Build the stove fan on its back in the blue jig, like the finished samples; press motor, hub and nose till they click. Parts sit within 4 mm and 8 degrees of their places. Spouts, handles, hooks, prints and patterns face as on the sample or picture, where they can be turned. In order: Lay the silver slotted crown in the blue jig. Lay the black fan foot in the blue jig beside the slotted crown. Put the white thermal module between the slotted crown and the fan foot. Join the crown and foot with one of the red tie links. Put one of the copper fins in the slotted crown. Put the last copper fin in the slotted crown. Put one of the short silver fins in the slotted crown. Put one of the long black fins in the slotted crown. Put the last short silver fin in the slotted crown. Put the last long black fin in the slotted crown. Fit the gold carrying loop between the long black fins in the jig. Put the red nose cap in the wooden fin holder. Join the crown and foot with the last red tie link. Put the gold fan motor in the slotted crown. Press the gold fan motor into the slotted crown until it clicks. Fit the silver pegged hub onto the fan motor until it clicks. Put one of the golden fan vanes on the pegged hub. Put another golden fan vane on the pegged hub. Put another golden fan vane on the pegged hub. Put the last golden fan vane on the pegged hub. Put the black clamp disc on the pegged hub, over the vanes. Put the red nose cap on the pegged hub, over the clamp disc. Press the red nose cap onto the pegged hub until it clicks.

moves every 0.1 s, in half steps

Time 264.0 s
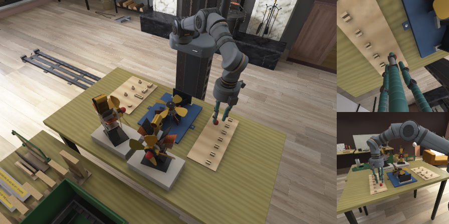C546 R559675406500600500404500529036e541586460

hold
R500500500
hold
hold
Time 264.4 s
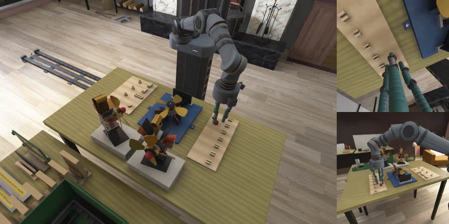C546 R559676406500600500404500529036e541586460

hold
R496512502
R493526503
R495532504
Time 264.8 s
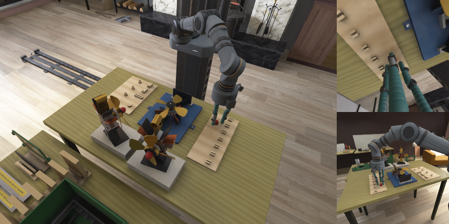C546 R558679406500600500404500529036e540587460

R497530500
R500518500
hold
hold
R500502500500500500474
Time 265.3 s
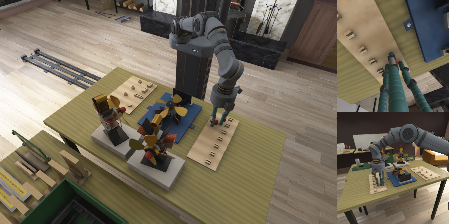C546 R558682407500600500404500529036e540588460

hold
R501502498
R501500498
hold
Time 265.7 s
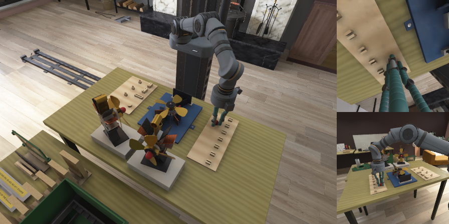C546 R558683407500600500404500529023e540588459

hold
R497470500
R492442501
R468432507
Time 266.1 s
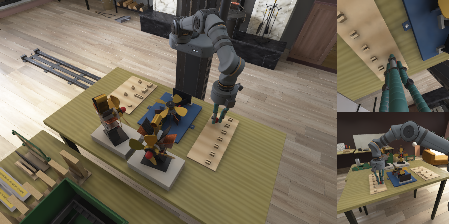C546 R557676407500600499404501529023e540585461

R440438512
R416446515503502500500
R406454519
R402460522502502501500
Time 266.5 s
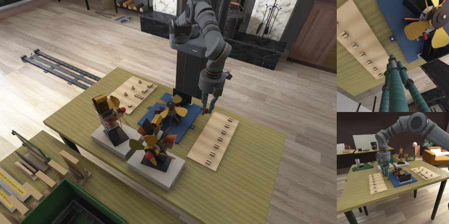C546 R541664410501600500404501529022e528576466

R400462520
R400464520
R400466520502502501500
R401472519
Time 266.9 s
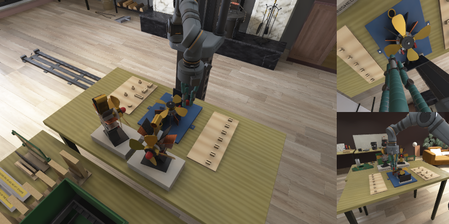C546 R519656414500600500405500530022e515569472

R407484518502502501500
R432508513
R461528507
R484524501
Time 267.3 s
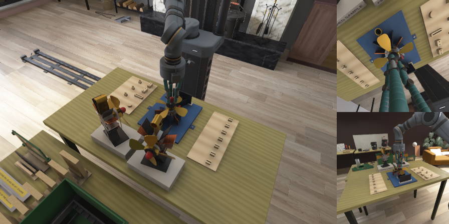C546 R503657418500600500405500531022e507569475

R497510500
hold
R500498500
hold
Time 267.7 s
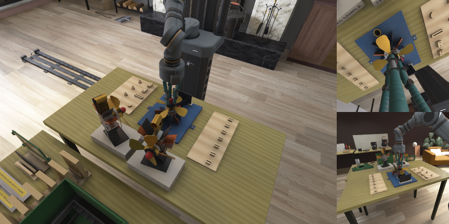C546 R503658418500600500405500531022e506569474

R500504500
R500510500
R500512500
R500508500
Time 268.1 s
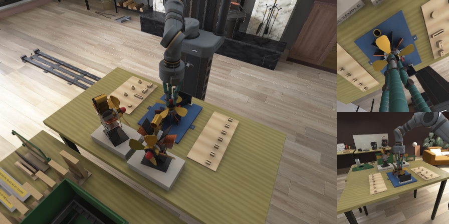C546 R503659418500600500405500531022e506569474

R500504500
hold
hold
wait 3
R498502499498500499511
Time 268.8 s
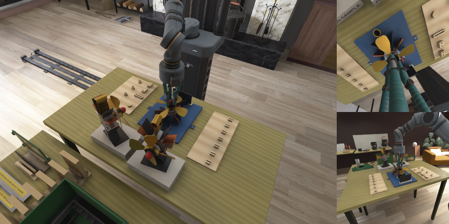C546 R503660418500600500405500531022e506569474

hold
R500500500500500500500
hold
hold
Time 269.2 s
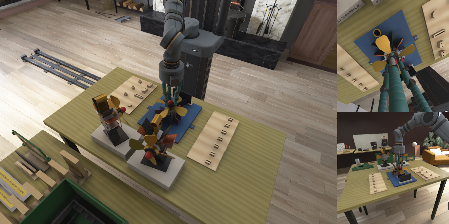C546 R503660417500600500405500531034e506569474

hold
hold
hold
R500482500
R500466500
